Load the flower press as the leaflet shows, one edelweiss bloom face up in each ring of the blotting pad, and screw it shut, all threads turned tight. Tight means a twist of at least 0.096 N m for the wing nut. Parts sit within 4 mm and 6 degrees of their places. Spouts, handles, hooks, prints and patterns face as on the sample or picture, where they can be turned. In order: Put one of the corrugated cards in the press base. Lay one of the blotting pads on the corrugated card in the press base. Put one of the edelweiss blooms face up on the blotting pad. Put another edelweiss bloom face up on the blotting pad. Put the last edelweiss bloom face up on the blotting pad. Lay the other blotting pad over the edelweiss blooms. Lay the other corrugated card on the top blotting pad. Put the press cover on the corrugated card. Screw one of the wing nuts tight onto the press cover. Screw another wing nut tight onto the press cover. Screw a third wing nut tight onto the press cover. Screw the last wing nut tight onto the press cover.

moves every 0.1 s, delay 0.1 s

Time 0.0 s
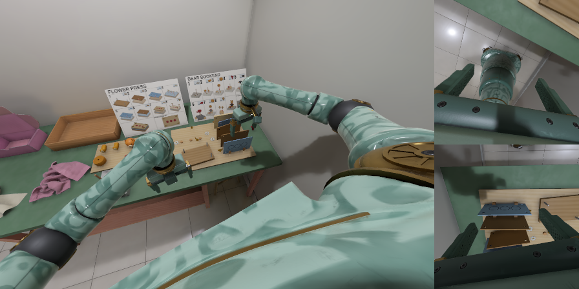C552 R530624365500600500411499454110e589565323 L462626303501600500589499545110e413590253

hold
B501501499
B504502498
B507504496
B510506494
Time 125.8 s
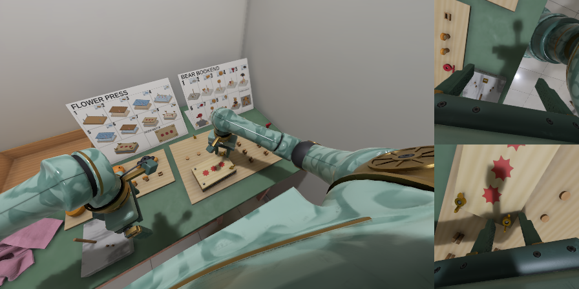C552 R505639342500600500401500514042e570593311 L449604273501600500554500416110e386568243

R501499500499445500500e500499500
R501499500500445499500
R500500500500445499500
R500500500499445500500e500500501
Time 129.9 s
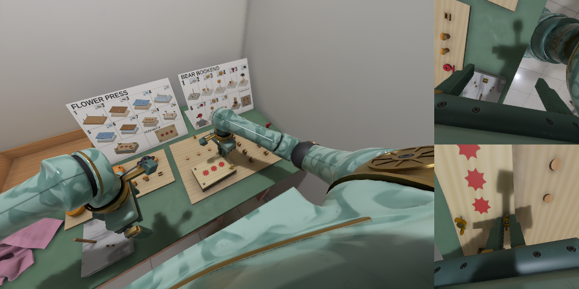C552 R505639343500600500435500576014e569593311 L449604273501600500554500416110e386569243

R500500500501489500500
R500500499500480500500
R501499499500466500500e500501499
R501499500500453500500
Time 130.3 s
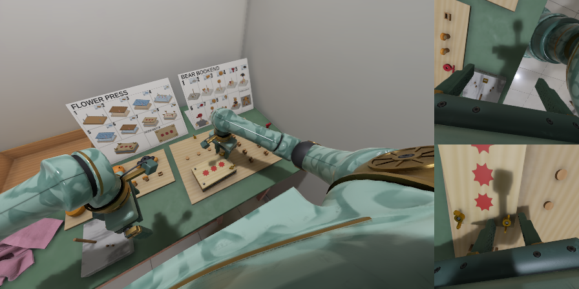C552 R505639343500600500415500553042e570593310 L449604273501600500554500416110e386568243

R500500500500446499500
R500500500499445499500e499500501
R500499500499445500500
R500500499499444500500
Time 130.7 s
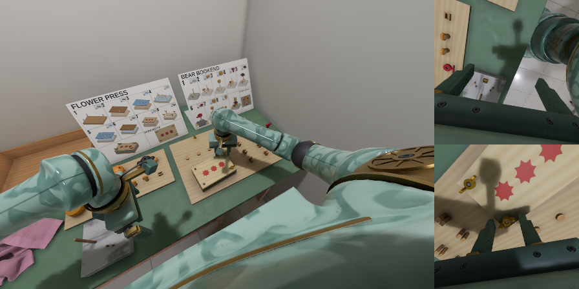C552 R505639343500600500404500473042e570593311 L450604273501600500554500416110e386568243

R500499500500444500500
R500499500500445500500e500500500
R500500500500446499500
R500500499500445499500
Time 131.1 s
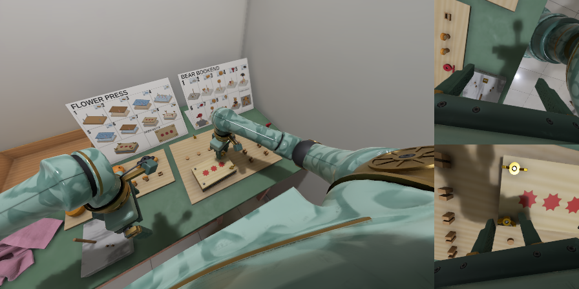C552 R505639343500600500455500410042e570592311 L449604273501600500554500416110e386568243

R501500500499445500500e500500500
R501500500499444500500
R500500499500445500500
R500499499500445499500
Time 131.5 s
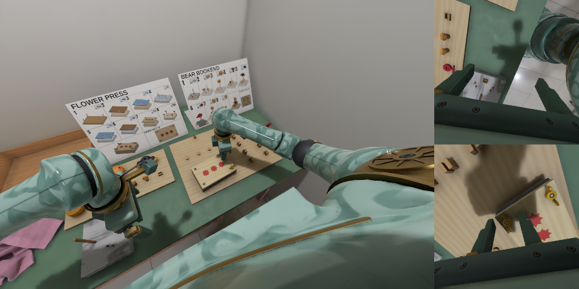C552 R505639343500600500537500407042e570592312 L450604273501600500554500416110e386568243

R500499500500445499500e499500500
R500500500500445500500
R500500499499445500500
R500499500499445500500e500500500
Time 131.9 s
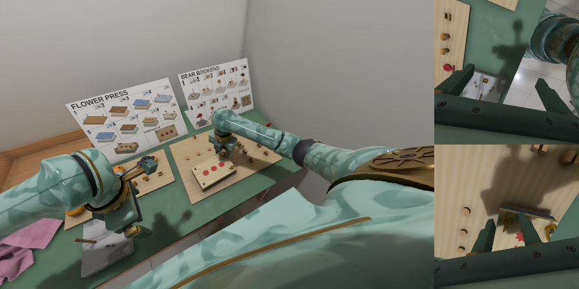C552 R505639343500600500594500465042e571591312 L449604273501600500554500416110e386568243

R500499500500445500500
R500500500500446500500
R500500500500446500500
R500500500500445500500e500500500
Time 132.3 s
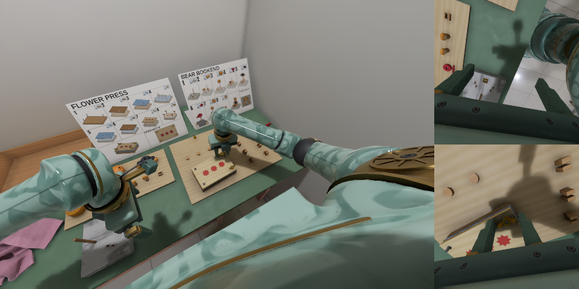C552 R505640343500600500589500545042e571591312 L450604273501600500554500416110e386568243

R501499500500444499500
R500499499499445499500
R500499499499447500500e500501499
R501500500500452500500
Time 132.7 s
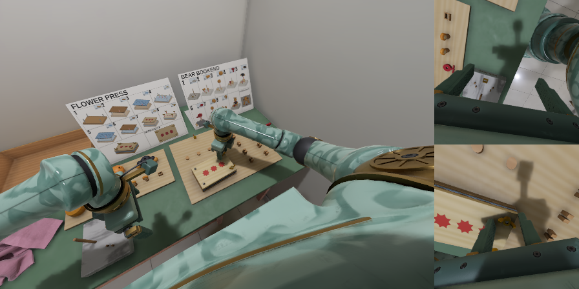C552 R505639343500600500526500596042e571591312 L450604273501600500554500416110e386568243

R500500500500470500500
R500500500500489500500
hold
hold
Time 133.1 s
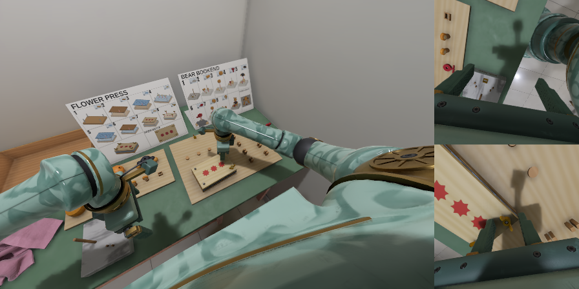C552 R505640343500600500499500600042e571591312 L450604273501600500554500416110e386568243

R500499500500501500468
hold
hold
hold
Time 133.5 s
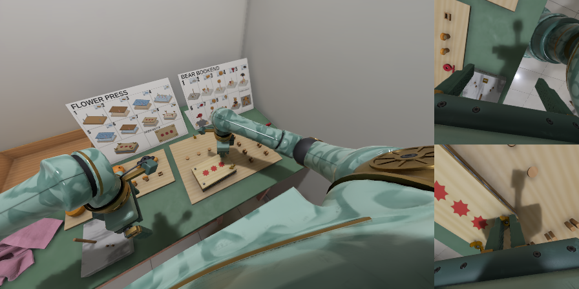C552 R505639343500600500500500600012e571591312 L450604273501600500554500416110e386568243

R500500499500501500494
R500500499500508500494
R500501499500516500494
R500501499500525500500
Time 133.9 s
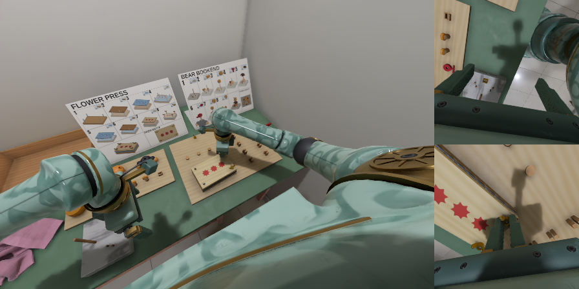C552 R505639343500600500512500599012e571591312 L449604273501600500554500416110e386568243

R500501499500532500500
R500502499500540500500e499503497
R500502499500546501500
R500502499501547501500
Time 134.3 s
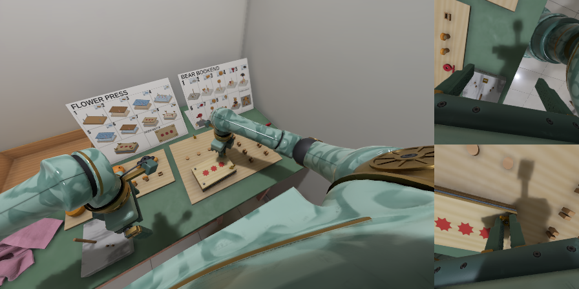C552 R505640343500600500565500576012e571591312 L450604273501600500554500416110e386568243

R500502499501548500500
R500502499501548500500e499504497
R500502499501548500500
R500502499501548500500
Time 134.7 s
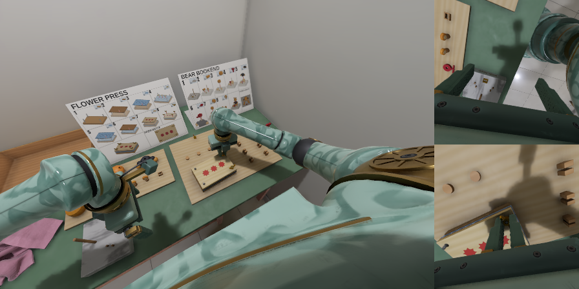C552 R505639343500600500599500515012e570591312 L450604273501600500554500416110e386568243

R500502499501548500500
R500502499501548500500e499504496
R500502499501548500500
R500502499502548500500
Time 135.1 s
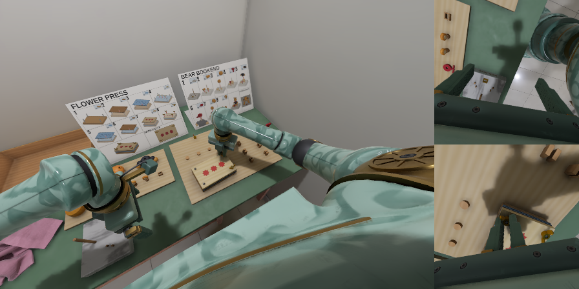C552 R505639343500600499584500446012e570592311 L449604273501600500554500416110e386568243

R500502499501547500500
R500502499501541500500e499503497
R500502499501534499500
R500502499501526499500
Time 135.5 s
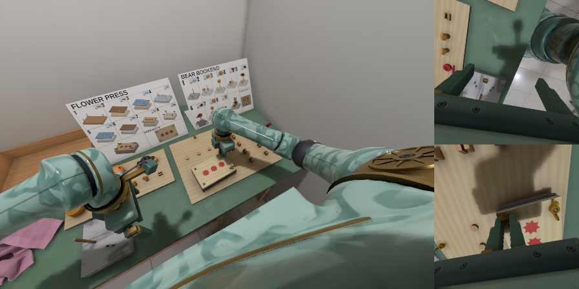C552 R505640343500600499537500407012e570592311 L449604273501600500554500416110e386568243

R500502499501520500500
R501502499501515500500
R501502499501512499500
R500502499501509499500
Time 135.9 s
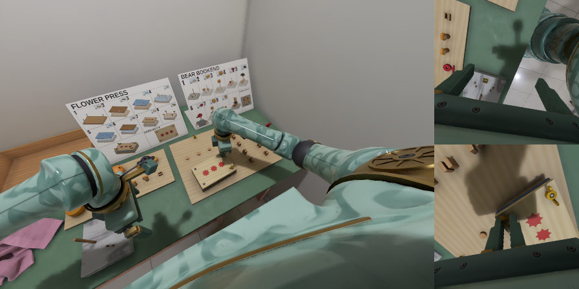C552 R505640343500600500514500401012e570592311 L450604273501600500554500416110e386568243

R500502499501506499500
R500500500500499500500
hold
hold
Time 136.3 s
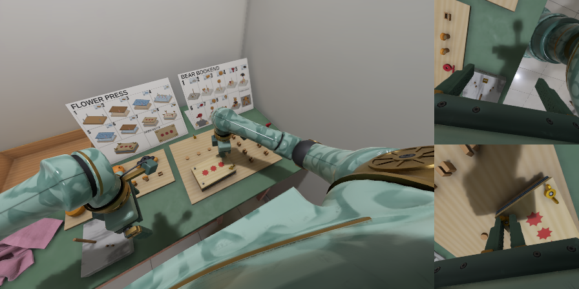C552 R505639343499600499512499401012e570592311 L450604273501600500554500416110e386568243

hold
hold
R500500500500500500514
hold
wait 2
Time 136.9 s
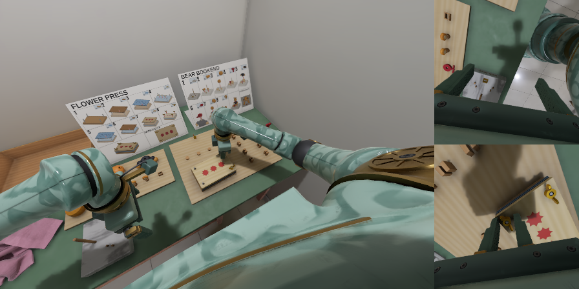C552 R505640343499600499512499401026e570592311 L450604273501600500554500416110e386568243

R501498500
R501489502501501500500
R500479507501502499500
R500477523501503499500
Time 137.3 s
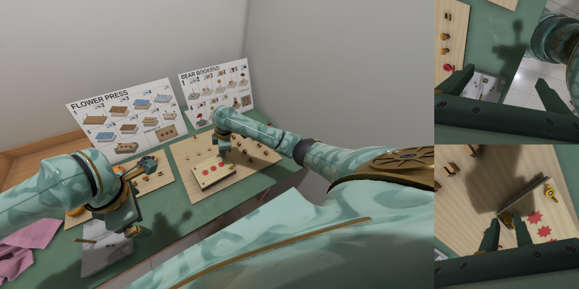C552 R505635344500600500511500401026e570590313 L449604273501600500554500416110e386568243

R501480541500504500500
R501483550500504500500
R501485553500504500500e475487515
R501487553500504500500
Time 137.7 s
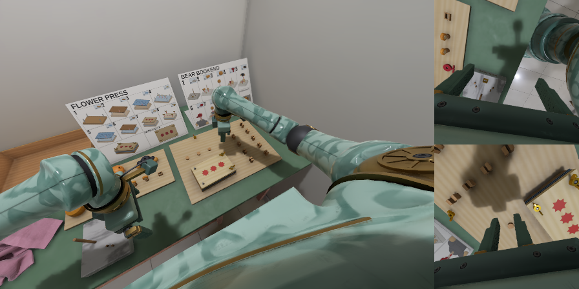C552 R506628364500600500505500400026e562583321 L449604273501600500554500416110e386568243

R501488553501504500500
R501487553501504500500
R501488551501504500500
R500490542501504500500
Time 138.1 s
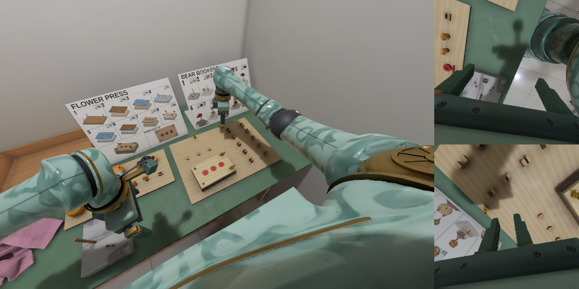C552 R506623387500600499499499400026e547572329 L449604273501600500554500416110e386568243

R500492530
R501495516502501500500
hold
hold
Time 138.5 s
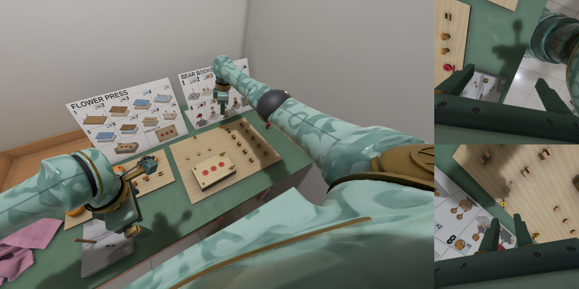C552 R506620396500600500496500400026e539563332 L450604273501600500554500416110e386568243

hold
R500501500
R500505500e499507500 L500504500e494488504
R500512499e499518500 L500511500e488478509
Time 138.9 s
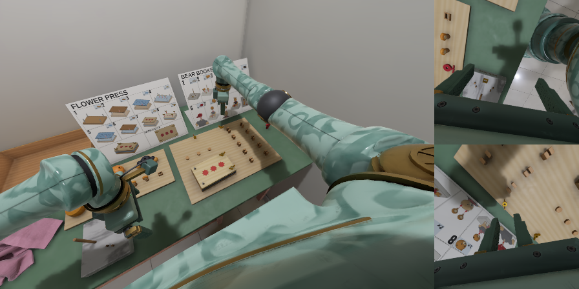C552 R506621396500600500496500400026e539563331 L450604273501600500554500416110e385566244

R500520499e499527500 L500519500e488480511
R499525500e498529500 L500524500e491487510
R499523500e499528501 L500522500e494495509
R500520500e501527502 L500519500500500499500e496499508
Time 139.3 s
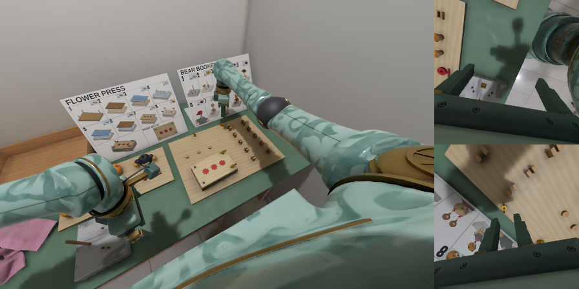C552 R507623394500600500496500400026e540568329 L451606271500600500553500416110e382552246

R501518500500500500500e502527502 L501517500e496501508
R500518500e502528502 L500517500e497502509
R500519499e501530501 L500519499e498501511
R500517499e501530501 L501518499e499497511
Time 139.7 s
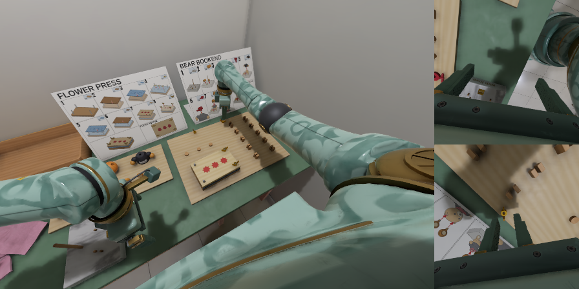C552 R509623391500600500496500400026e542571327 L452606269501600500554500416110e382544248

R500510500e502526502 L501511500e500492511
Re501514501 Le501488507
R501499499 L500499499
hold
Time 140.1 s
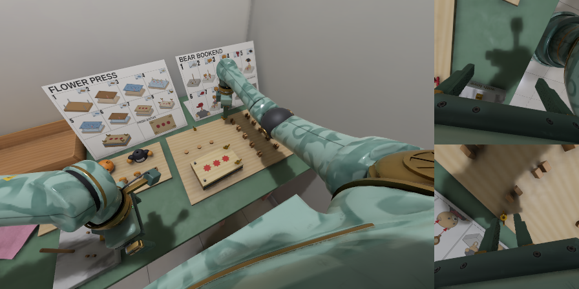C552 R510620389500600500496500400026e544573326 L453603267501600500553500416110e383535249

hold
hold
R498504503500506500500
R497507504500512500500
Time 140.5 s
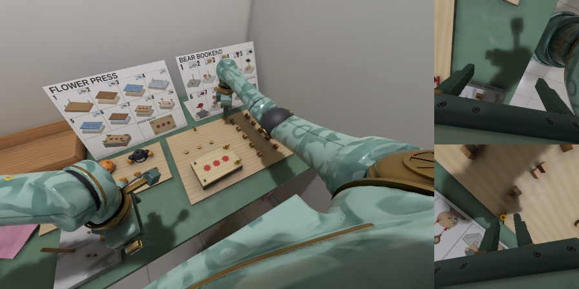C552 R509621390500600500492500400026e543573326 L453604267501600500554499416110e383535249

R497510504500514500500
R498512504500512500500
R499513503501507500500
R500512501
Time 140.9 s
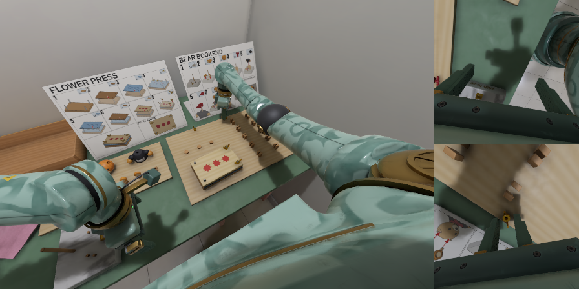C552 R508626392501600500476500403026e540571327 L453604267501600500554499416110e383535249

R500508499
R500504499500500501500
hold
hold
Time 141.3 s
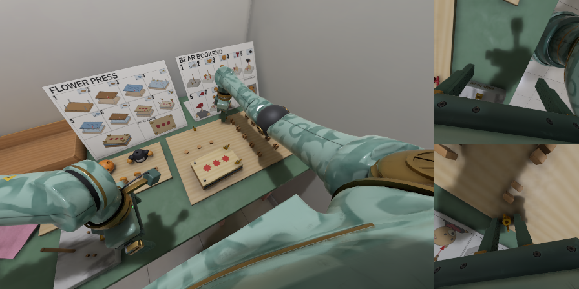C552 R508629392500600500476500403026e540571326 L453604267501600500554499416110e383535249

R500500500500500500474
hold
hold
hold
R500497499
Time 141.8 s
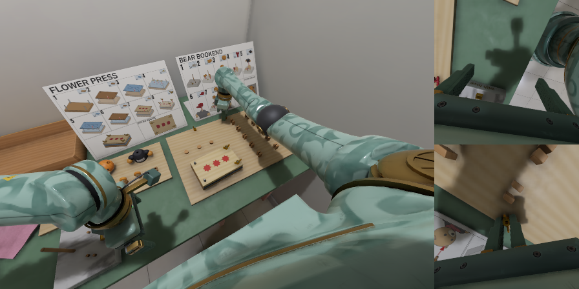C552 R508629392500600500476500403012e540571326 L453604267501600500554499416110e383535249

R500487499500497500500
R500475498500494500500
R497463492500491500500
R494458484499487499500
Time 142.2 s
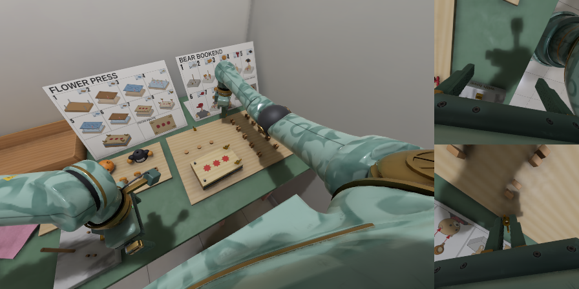C552 R508619390499600501484501401012e542572326 L453604267501600500554499416110e383535249

R488469469499486499500
R482483457500487500500e511521489
R479492451500487500500e524513495
R478496448499487500500e529500503
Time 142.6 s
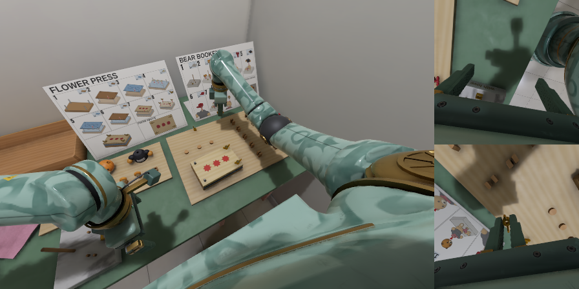C552 R501609374500600502504502400012e547579323 L453604267501600500554499416110e383536249

R478498447498488500500e526492507
R478498446498488500500e520487509
R478498447498488500500e512485509
R478498447498488500500e502489506
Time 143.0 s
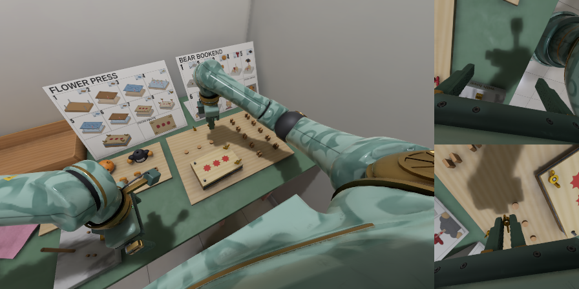C552 R491608351500600502522502403012e556574326 L453604267501600500554499416110e383536249

R478498447498488500500e493496502
R478498448498488500500e487499500
R478498448499487500500e484495502
R479499451499488500500e482492503
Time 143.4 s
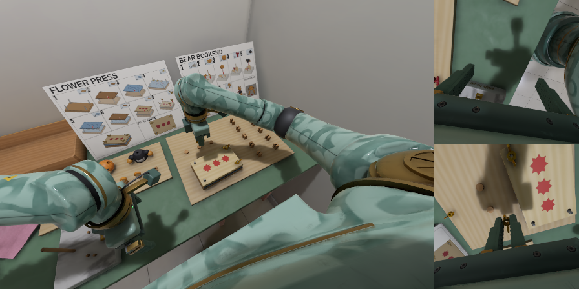C552 R482607329500600501540501408012e551573327 L453604267501600500554499416110e383536249

R485504463499490500500
R491508477499493500500
R495506489
R498502497500499500500
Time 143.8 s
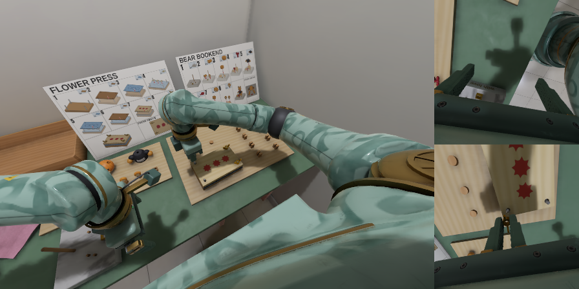C552 R477609318500600500550500413012e546573326 L453604267501600500554499416110e383536249

R500500499
hold
hold
hold
R504507501
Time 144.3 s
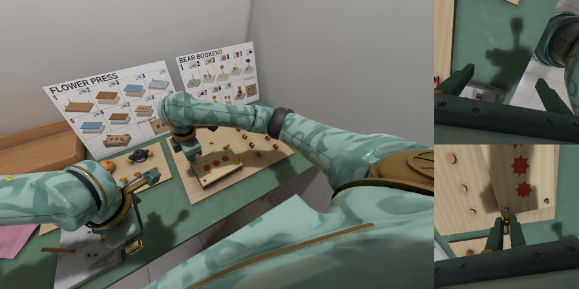C552 R477610318500600500550500413012e546573326 L453604267501600500554499416110e383536249

R507513502500499500500
R505514502
R502511501
R501508500
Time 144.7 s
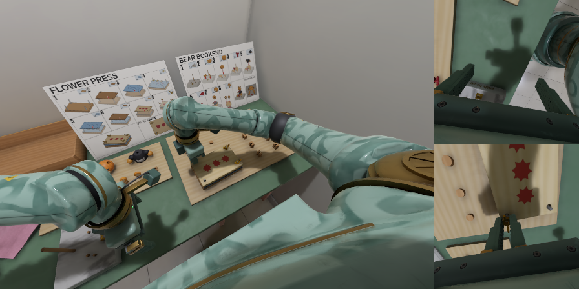C552 R479615319500600500551500414012e549578324 L453604267501600500554499416110e383536249

R500506499
R501505500
R501503500500503500500
R500501500501517500500e501500501
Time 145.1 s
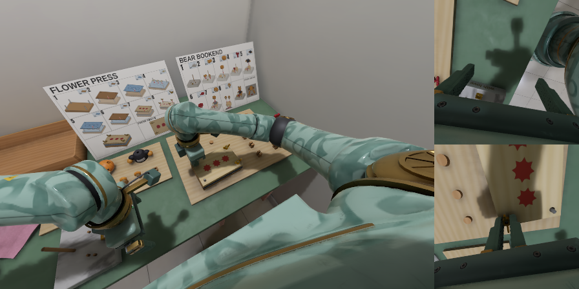C552 R479617319500600500550500414012e549579323 L453604267501600500554499416110e383536249

R500501500501533500500
R500501500500545500500
R501501500501552500500e502491505
R501501500501554500500
